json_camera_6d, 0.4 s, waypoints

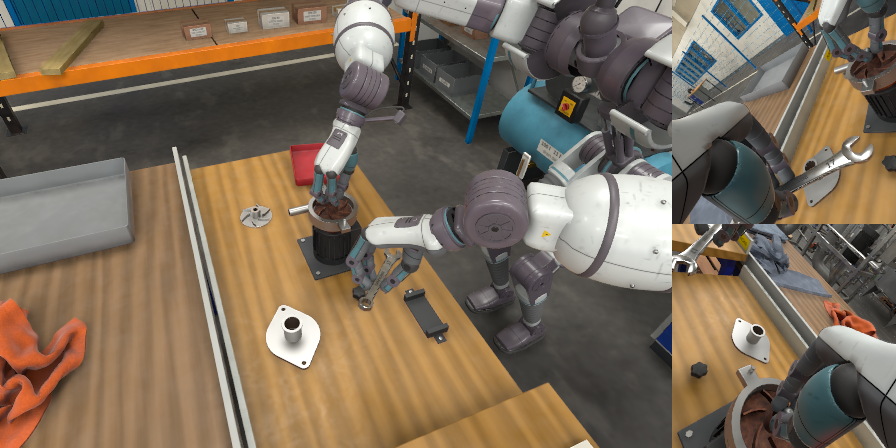R -2 -65 998, -3 71 70, -62 54 -57, 3, tips 22 45 152, 30 67 154, 6 72 154. L 75 97 754, -20 78 59, 90 38 -20, 10, tips 21 -43 153, 29 -73 154, 6 -74 154. Base. Camera 1528, 2 -73 -68
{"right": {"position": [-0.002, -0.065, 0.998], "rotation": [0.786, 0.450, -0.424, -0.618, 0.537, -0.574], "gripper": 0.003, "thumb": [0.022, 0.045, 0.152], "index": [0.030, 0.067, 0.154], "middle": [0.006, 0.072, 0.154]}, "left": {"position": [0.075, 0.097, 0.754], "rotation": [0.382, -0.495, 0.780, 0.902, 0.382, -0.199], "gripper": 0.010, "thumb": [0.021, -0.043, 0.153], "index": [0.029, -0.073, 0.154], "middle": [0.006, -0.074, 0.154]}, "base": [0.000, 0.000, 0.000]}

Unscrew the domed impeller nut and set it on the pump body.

{"right": {"position": [-0.004, -0.068, 0.997], "rotation": [0.945, 0.243, -0.219, -0.326, 0.646, -0.691], "gripper": 0.000, "thumb": [0.022, 0.060, 0.148], "index": [0.030, 0.059, 0.151], "middle": [0.006, 0.067, 0.152]}, "left": {"position": [0.075, 0.098, 0.755], "rotation": [0.382, -0.496, 0.779, 0.903, 0.381, -0.200], "gripper": 0.000, "thumb": [0.023, -0.060, 0.147], "index": [0.029, -0.062, 0.150], "middle": [0.006, -0.069, 0.152]}, "base": [0.000, 0.000, 0.000]}
